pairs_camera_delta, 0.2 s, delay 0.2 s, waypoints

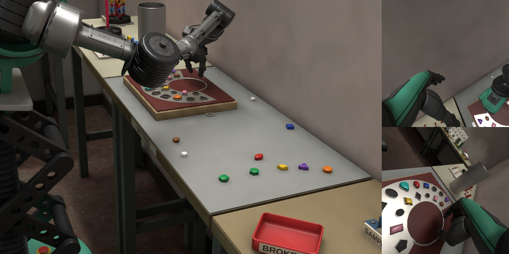R 14 -167 1523, 7 85 52, -63 -36 68, 17, tips 15 24 124, 15 69 126, 6 43 72, -10 41 65, -22 39 59. L 14 -478 1474, -3 91 42, -92 14 -37, 96, tips 15 12 123, 21 -106 124, 4 -106 125, -13 -107 122, -28 -104 102. Base. Camera 563, 3 -91 -42

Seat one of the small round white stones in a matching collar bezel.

R: position x=+88 y=+20 z=-30 rotation rx=+4.8 ry=+11.4 rz=-2.7 grip=-1 thumb thumb_x=+0 thumb_y=+0 thumb_z=+0 index index_x=-1 index_y=+0 index_z=+0 middle middle_x=+0 middle_y=+1 middle_z=+2 ring ring_x=+0 ring_y=-1 ring_z=+1 little little_x=+1 little_y=+0 little_z=+1 | L: position x=+0 y=+0 z=+0
